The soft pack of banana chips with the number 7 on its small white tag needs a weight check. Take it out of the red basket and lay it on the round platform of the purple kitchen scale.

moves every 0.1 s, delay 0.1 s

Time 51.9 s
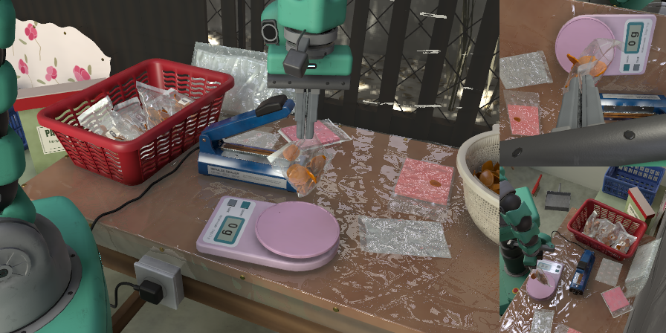C533 R519588409500600500400500507002e487487373

hold
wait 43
R499502504500504500500
R497505508500509500500
R497508510500510500500
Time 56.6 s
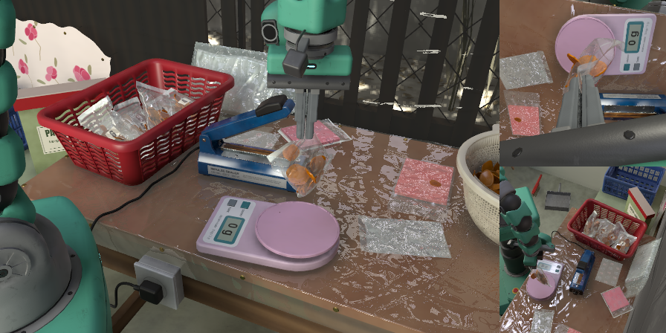C533 R519589409500600500400500509002e487487374

R497508510501511500500
R497508511501511500500
R496507510500511500500
R496507510500511500500
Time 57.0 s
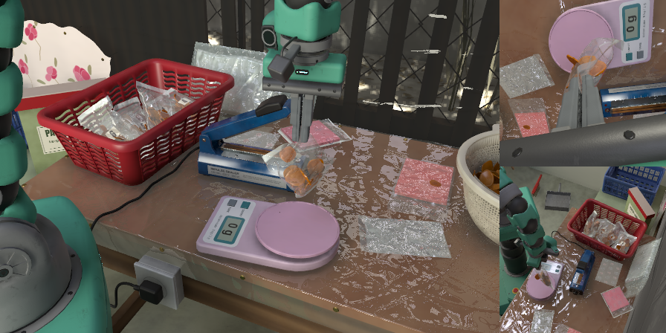C533 R518593414500600500403500526002e487488380

R496507510501511500500
R496507510501510499500
R497507510500510499500
R497508509500511500500
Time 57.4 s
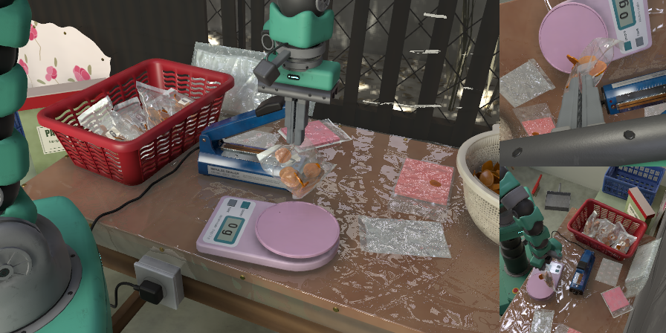C533 R516596418500600500409500541002e487490386

R497510506501511500500
R496513498503510500500
R497516490505508501500
R499517483507506501500
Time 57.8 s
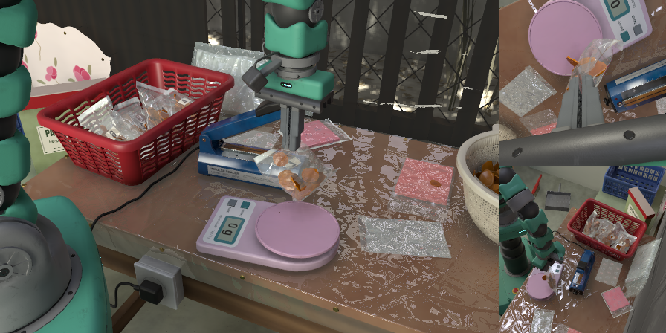C533 R515601420500600501416500555002e487492390

R499517479507505500500
R499517478507504500500
R500517480506503500500
R499517483505502500500
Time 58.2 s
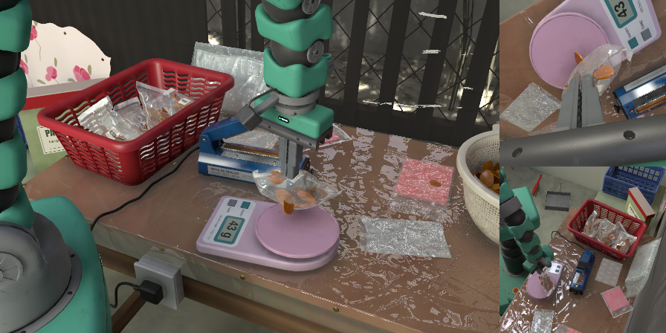C533 R515610412500599512421493561002e491496378

R499515487505501500500
R500514489504501500500
R500514490504501500500
R499515491504500500500
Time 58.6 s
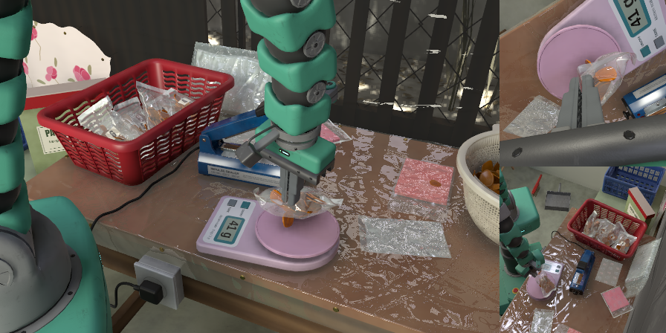C533 R515617406500598519422488562002e495502369

R498515491504500500500
R499514492503500500500
R501512493503500500500
R500507495
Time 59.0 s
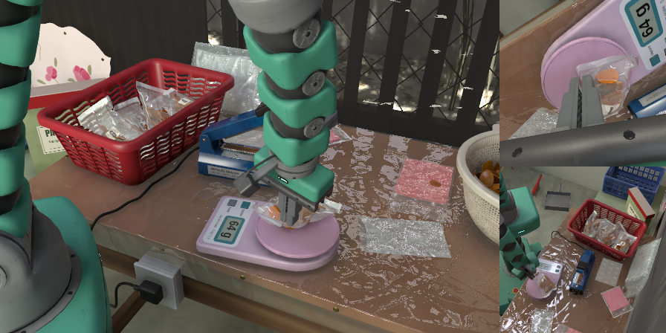C533 R514624403500597524422484561002e499508363

hold
hold
hold
hold
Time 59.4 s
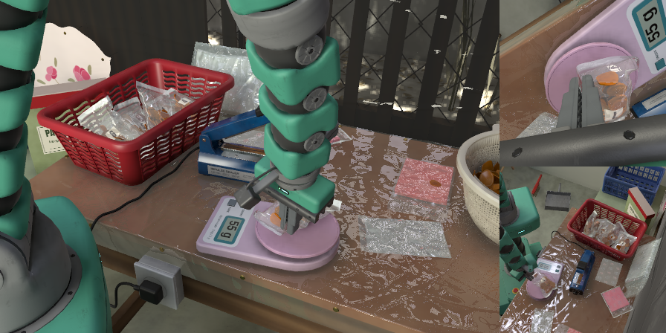C533 R514626401500597526423483561002e500510361

hold
R500499500
R501499498
R501500494
R502501491
R502502490
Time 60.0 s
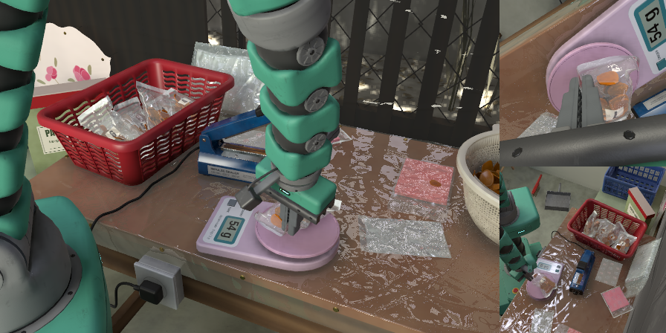C533 R515626400500597526423483561002e501510360

R501502492
hold
hold
R500499500
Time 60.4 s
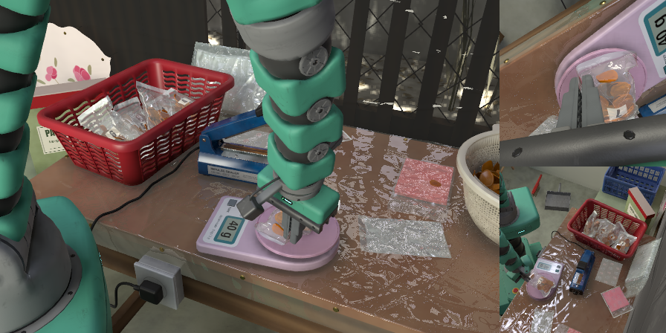C533 R515627397500597526423483561002e501511357

hold
R500499500500500499520
hold
R500499500500500500500
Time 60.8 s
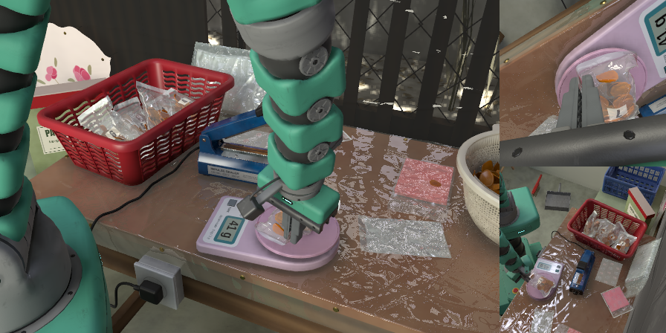C533 R515628397500597526422484561002e501511357

hold
R499497499500500500504
R499489496
R500480494500500500504
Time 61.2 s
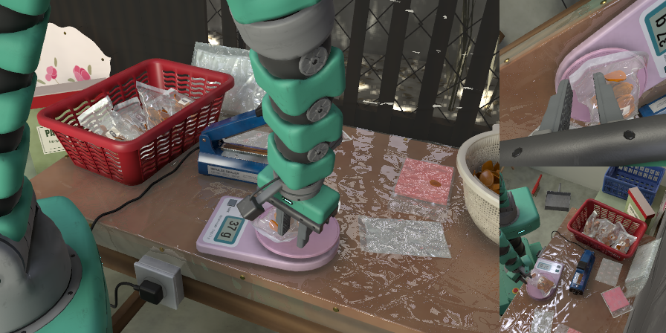C533 R515627397500597526422484561026e501510357

R499474494499499500500
R498472496498498500508
R498470501496495499500
R498468506494492499510
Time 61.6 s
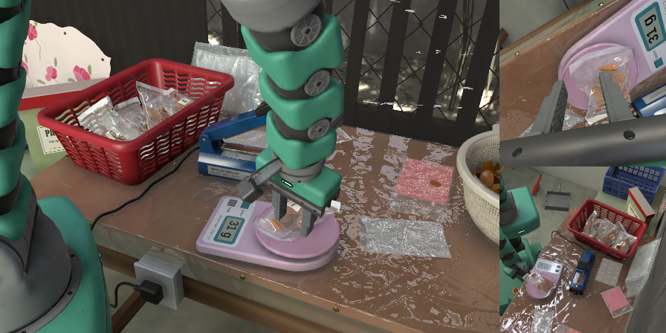C533 R515617395500597525422485560038e495503354

R497464512491489499500
R495463514489486499508
R495464516489486499500
R496466514490487499504
